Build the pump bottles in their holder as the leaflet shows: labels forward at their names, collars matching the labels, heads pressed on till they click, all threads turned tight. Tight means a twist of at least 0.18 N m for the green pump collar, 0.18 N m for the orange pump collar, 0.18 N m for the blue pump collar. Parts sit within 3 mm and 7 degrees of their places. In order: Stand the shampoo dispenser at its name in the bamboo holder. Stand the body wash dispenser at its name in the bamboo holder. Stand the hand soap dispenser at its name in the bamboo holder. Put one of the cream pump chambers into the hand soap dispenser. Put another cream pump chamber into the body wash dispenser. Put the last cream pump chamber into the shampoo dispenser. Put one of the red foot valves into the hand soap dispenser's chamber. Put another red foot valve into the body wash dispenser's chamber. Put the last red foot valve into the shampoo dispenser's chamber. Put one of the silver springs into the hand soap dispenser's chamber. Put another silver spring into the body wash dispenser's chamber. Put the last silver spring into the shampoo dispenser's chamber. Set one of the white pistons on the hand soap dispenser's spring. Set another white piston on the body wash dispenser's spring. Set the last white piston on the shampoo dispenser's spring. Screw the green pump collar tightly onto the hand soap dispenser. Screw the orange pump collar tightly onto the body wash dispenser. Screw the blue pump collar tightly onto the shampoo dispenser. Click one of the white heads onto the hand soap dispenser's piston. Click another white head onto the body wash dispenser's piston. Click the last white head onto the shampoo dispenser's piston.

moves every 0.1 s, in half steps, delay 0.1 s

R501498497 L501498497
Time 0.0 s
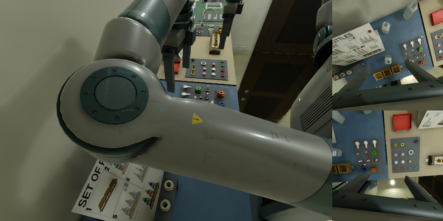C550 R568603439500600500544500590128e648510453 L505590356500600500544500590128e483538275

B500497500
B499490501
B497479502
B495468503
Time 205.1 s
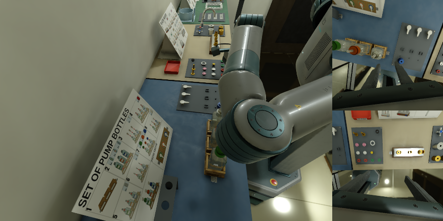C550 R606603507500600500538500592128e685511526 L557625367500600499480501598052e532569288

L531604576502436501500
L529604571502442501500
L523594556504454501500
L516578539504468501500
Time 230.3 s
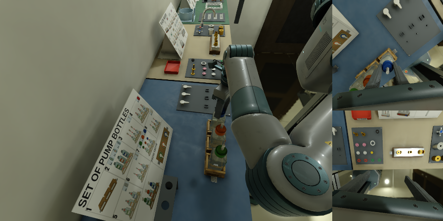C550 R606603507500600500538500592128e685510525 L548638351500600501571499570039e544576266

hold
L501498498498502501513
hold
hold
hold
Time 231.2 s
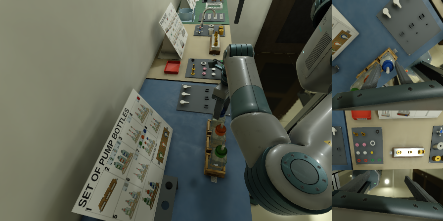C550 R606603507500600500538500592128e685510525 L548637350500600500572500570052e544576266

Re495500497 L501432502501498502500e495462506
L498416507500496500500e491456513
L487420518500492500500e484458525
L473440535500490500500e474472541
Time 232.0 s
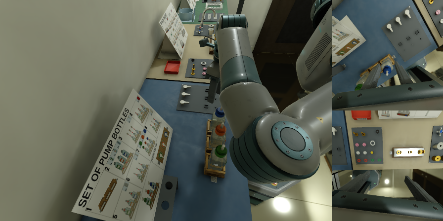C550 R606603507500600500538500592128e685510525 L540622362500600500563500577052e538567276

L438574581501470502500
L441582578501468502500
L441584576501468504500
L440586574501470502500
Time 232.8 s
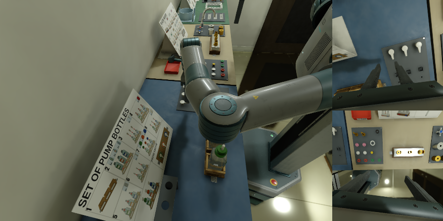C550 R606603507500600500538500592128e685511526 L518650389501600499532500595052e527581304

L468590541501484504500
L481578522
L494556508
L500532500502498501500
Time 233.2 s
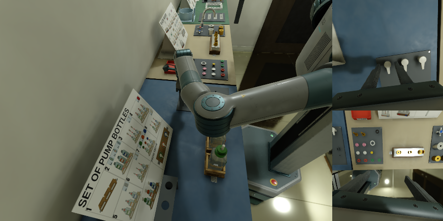C550 R606603507500600500538500592128e685511526 L512665396501600499523501597052e526590313

hold
L499502498
hold
hold
hold
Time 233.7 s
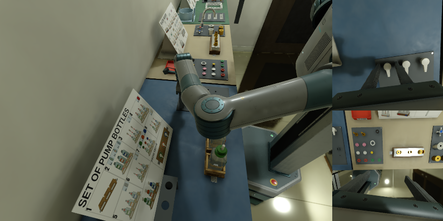C550 R606603507500600500538500592128e685511526 L512668397500600500522500597052e527592313

L501498498500500500460
L503498497500500500460
L501498498500500500460
L501498498500500500490
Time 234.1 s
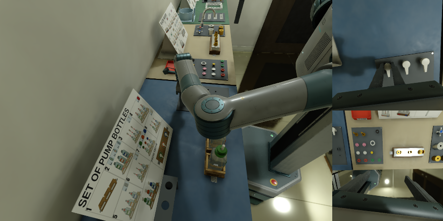C550 R606603507500600500538500592128e685511526 L512668396500600500522500597025e527592313

L501498498501500502490
L502498499501500502490
hold
L501496498
L501490498
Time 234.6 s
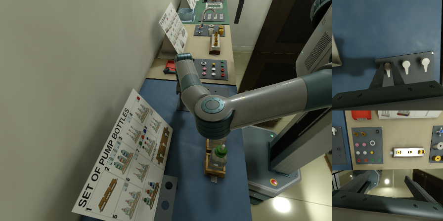C550 R606603507500600500538500592128e685511526 L512668396499600500522500597025e527592313

L501468496
L504444491
L511420468e498452471
L518410441
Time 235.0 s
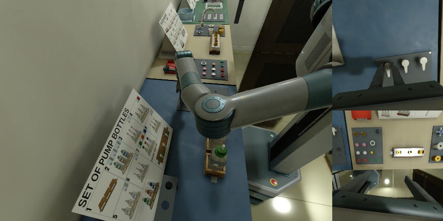C550 R606603507500600500538500592128e685511526 L513662396499600500522500597025e526588310

L525412414
L531422397
L533428390
L534430388
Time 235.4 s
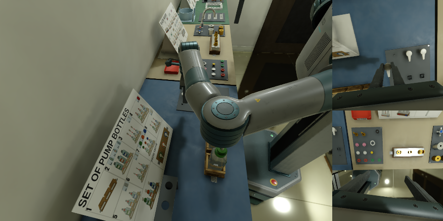C550 R606603507500600500538500592128e686511526 L517647381499600501523500597025e530580294

L534430388
L534430388
L534430388
L534430388
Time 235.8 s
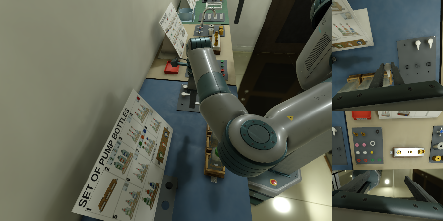C550 R606603507500600500538500592128e685511526 L522635362499600501522500597025e538574275

L536432387
L535434386
L535440384
L535442384e581478412
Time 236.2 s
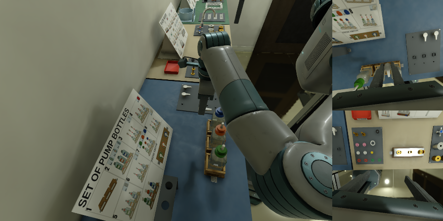C550 R606603507500600500538500592128e685511526 L528623342499600501523500597025e550570258

L536448381
L538452381
L537462383
L533472392
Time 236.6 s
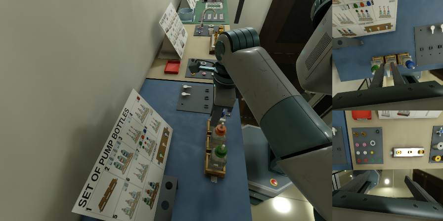C550 R606603507500600500538500592128e685511526 L534614321499600501523500597025e567568242

L526492417
L519510442
L510516470
L505512488499500498500
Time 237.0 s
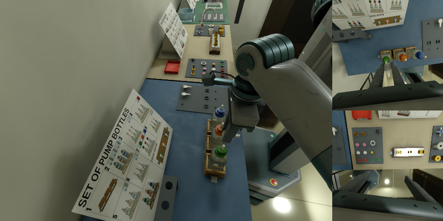C550 R606603507500600500538500592128e685511526 L538613308499600501523500597025e577570236

hold
hold
hold
hold
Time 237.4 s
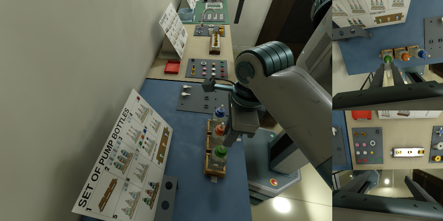C550 R606603507500600500538500592128e685511526 L538614306500600500523500597025e578570235

L502498499
hold
L502498501
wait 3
L502516501
L501534502500502500500
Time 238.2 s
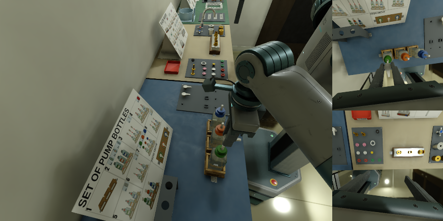C550 R606603507500600500538500592128e685511526 L538614307500600500523500597025e578570235

L502546501
L502544501
L502538501501502502500
L502530499
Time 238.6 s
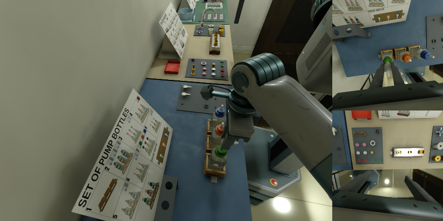C550 R606603507500600500538500592128e685511526 L538621307501600500523500597025e579571234

L502524499
L502524499
L502520499
hold
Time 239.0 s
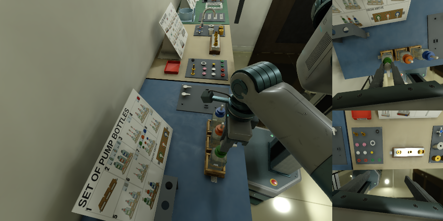C550 R606603507500600500538500592128e685511526 L538626307499600500524500597025e580572234

hold
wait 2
L502510499499500498517
hold
hold
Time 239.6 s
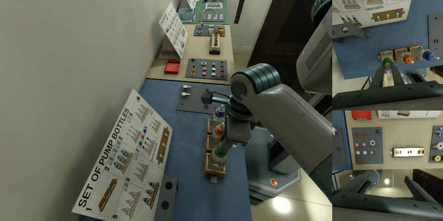C550 R606603507500600500538500592128e685511526 L538626307500600500524500597039e580572234

hold
L504496499
L504494499
L502492499
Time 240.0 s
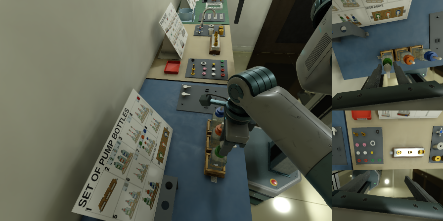C550 R606603507500600500538500592128e685511526 L538627307500600500524500597042e580572234

L501476502
L500456506
L498446521
L493450542
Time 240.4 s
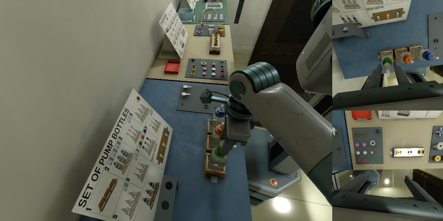C550 R606603507500600500538500592128e685511526 L538623308500600500524500597042e578571235

L489466570
L480484597e407484567
L478502617
L476514624
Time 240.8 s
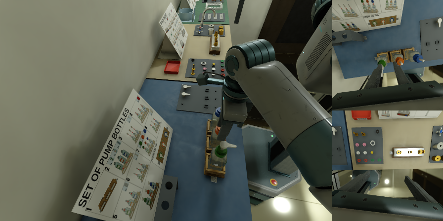C550 R606603507500600500538500592128e685511526 L535617321500600500524500597042e563569246

L478528623
L478538619
L478546617
L477550615
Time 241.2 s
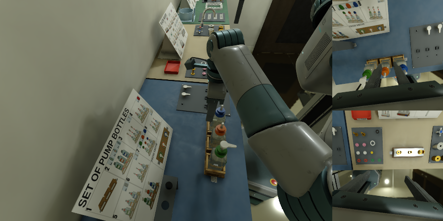C550 R606603507500600500538500592128e685511526 L531622340500600499524500597042e550569258

L477554615501498502500
L479556612e438522603
L479556612e445522605
L479556612e452526606
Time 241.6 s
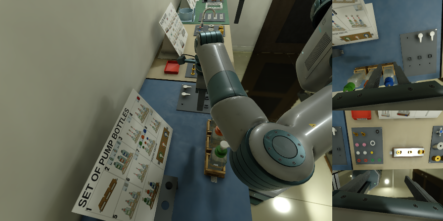C550 R606603507500600500538500592128e685511526 L527631360501600499523501597042e537573277

L477556613e457528604
L477556613
L476556611
L476556611
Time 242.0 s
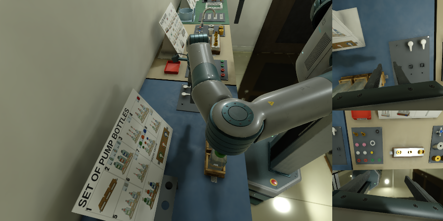C550 R606603507500600500538500592128e685511526 L523642380501600499523501597042e529577296

L478556611
L476558611
L479562600
L480572583
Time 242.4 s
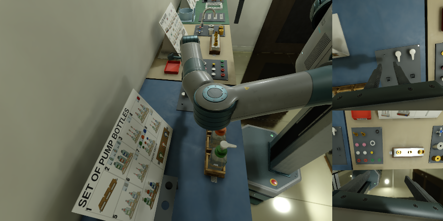C550 R606603507500600500538500592128e686511525 L518653403501600499523501597042e525585321

L487572554
L493568527
L497546505
L499526498
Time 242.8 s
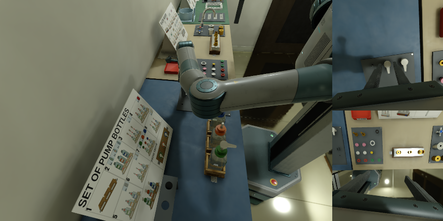C550 R606603507500600500538500592128e686511525 L516666413501600499523501597042e525591329

L499508496
hold
hold
hold
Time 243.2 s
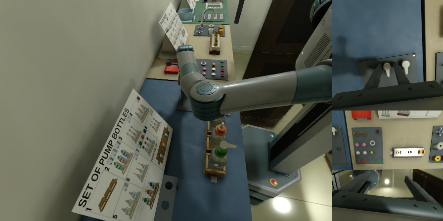C550 R606603507500600500538500592128e686511525 L516668413500600500523500597042e526592328

hold
hold
hold
L501498496
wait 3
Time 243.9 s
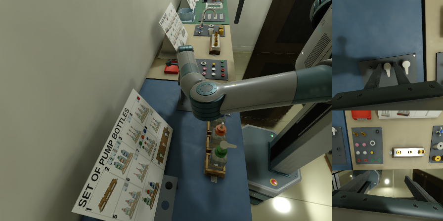C550 R606603507500600500538500592128e686511526 L516668412500600500523500597042e526592328

L501500498500500500460
L501500498500500500460
L501498498500500500463
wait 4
L501496498
L501494498
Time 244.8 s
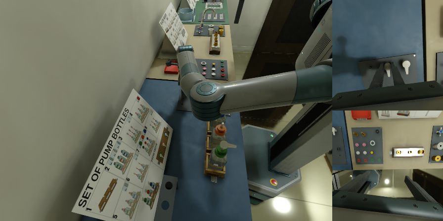C550 R606603507500600500538500592128e686511526 L516668412500600500523500597025e526592328

L501476496
L502454493
L508430477
L516414456
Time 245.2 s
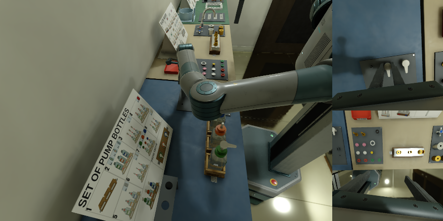C550 R606603507500600500538500592128e686511525 L516663412500600500523500597025e525588327

L524412431
L530416410
L533426399
L534428396
